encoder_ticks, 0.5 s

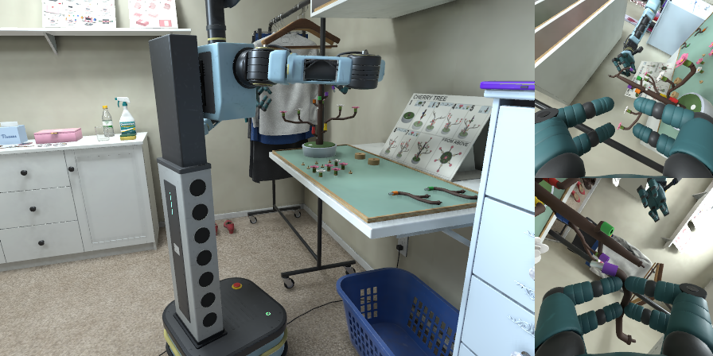R joints 82 52 -80 90 -24 45 72, 556 -60 1149, 16 97 -20, -53 25 81, 1, tips 19 -9 107, 19 9 106, -19 8 107, -19 -9 107. L joints -10 19 24 121 116 -72 -39, 423 201 1096, 42 -89 17, -32 -33 -89, 20, tips 19 18 109, 19 -18 109, -19 -18 109, -19 19 109. Torso joints 709. Base. Camera -526 -1061 1168, 56 78 -29, 80 -59 -3
2986,2641,1133,3072,1769,2565,2871,1,19,-9,107,19,9,106,-19,8,107,-19,-9,107,1938,2261,2318,3427,3369,1227,1604,20,19,18,109,19,-18,109,-19,-18,109,-19,19,109,709,0,0,2048

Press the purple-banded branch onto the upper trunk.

2914,2542,1174,3063,1835,2355,2893,0,19,1,98,19,-6,94,-19,-8,92,-19,8,90,1937,2261,2318,3428,3369,1227,1603,21,19,18,109,19,-19,109,-19,-19,109,-19,19,108,709,0,0,2048
